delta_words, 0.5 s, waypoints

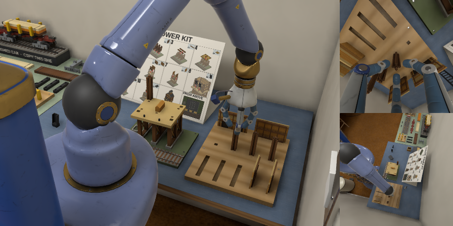R 218 639 879, -1 100 0, 16 0 99, 34, tips 0 -25 146, 22 12 147, -21 13 147. Base. Camera 733, 1 56 83, 100 -1 0

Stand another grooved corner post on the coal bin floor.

R down 39 tipaway 0 open 1t500500500i500500500m500500500 B500500500
